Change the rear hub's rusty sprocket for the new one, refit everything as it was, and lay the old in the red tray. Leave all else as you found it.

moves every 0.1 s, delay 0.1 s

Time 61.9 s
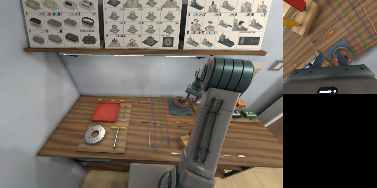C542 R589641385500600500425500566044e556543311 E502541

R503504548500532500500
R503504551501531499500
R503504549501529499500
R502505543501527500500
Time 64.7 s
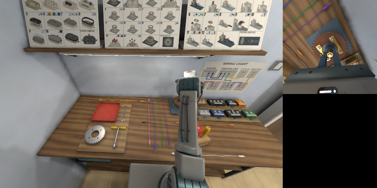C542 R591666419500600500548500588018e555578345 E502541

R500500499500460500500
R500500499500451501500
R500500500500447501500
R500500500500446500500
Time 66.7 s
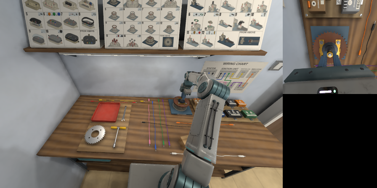C542 R591665419500600500515500401018e578578337 E502541

R499501500499446500500
R499501500499450500500
R500501500500468501500
hold
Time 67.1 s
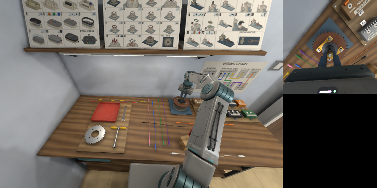C542 R591665419500600500578500437018e582580336 E502541

hold
R500501500500500500500
R499501500500501500510
R499501500500503500509
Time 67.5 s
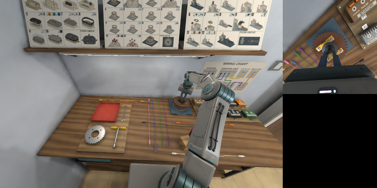C542 R591665419500600500581500441018e583580336 E502541

R500500500500506500500
R500499500500516500500
R500499500500527500500
R500500500500540500500
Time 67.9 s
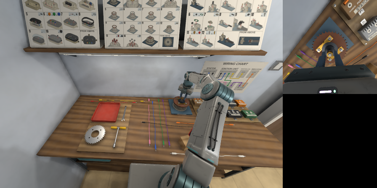C542 R591666419500600500569500428027e582580336 E502541

R501500500500550500500
R500499500500555500500
R500499500500556499500
R499500500500556499500
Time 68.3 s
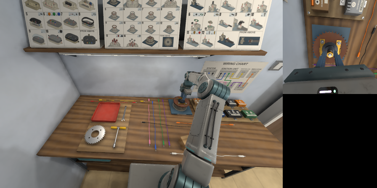C542 R591665419499600500503500400027e578578337 E502541

R500500500500556500500
R500500499500556500500
R500500500500556500500
R500500500500556500500
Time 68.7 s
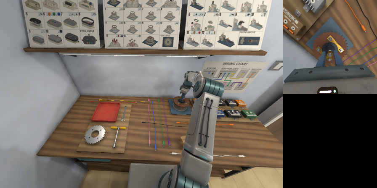C542 R591666419500600500428500430027e573576339 E502541

R500500500500556500500
R500500500500555500500
R500500500500555500500
R500500500500556500500
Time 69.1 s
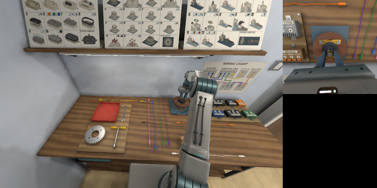C542 R591666419500600500400500505027e567576340 E502541

R500500499500556500500
R500500499500556499500
R500499500500556499500e491501503
R500500500500556500500
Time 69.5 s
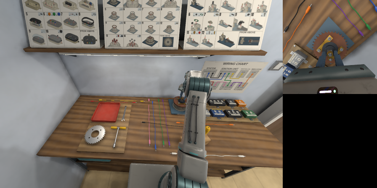C542 R591666419500600500437500577027e562576342 E502541

R501500500500556500500
R500500500500556500500
R499500500500556500500
R500500499500556500500
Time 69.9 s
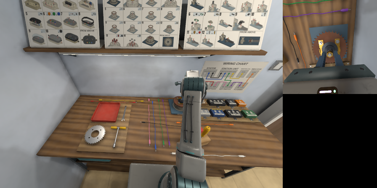C542 R591665419500600500515500599027e558577344 E502541

R500500500500554499500
R500500500500546499500
R500500500500537500500
R500500500500530500500
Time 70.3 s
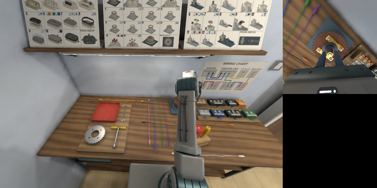C542 R591665419500600500573500569027e553578345 E502541

R500500500500522500473
hold
R500500499500498500500
R500500499500485500500
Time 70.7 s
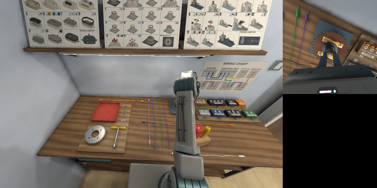C542 R591665419500600500590501543018e552579346 E502541

R500500499500473500500
R500500499500459500500
R500500499500449500500
R500500499500445500500
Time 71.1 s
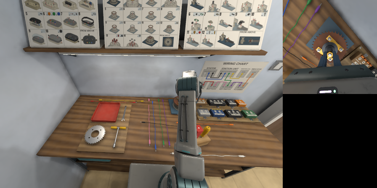C542 R591665419500600500562500579018e554578345 E502541

R500500499500444501500
R500500499500444501500
R500500499500444501500
R500500500500444500500
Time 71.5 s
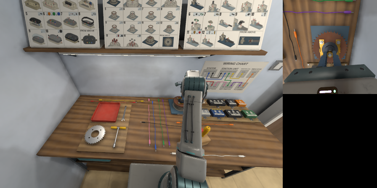C542 R591665419500600500484500599018e558576343 E502541

R500500500499444500500
R500500500499444500500
R500500500500444500500
R500500500500444501500
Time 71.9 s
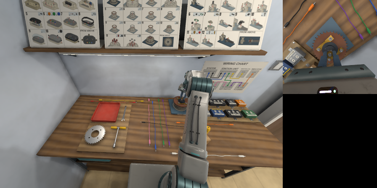C542 R591665419500600500423500563018e564575342 E502541

R500500500499444500500
R500500500499444500500
R500500499500444500500
R500500499500444501500
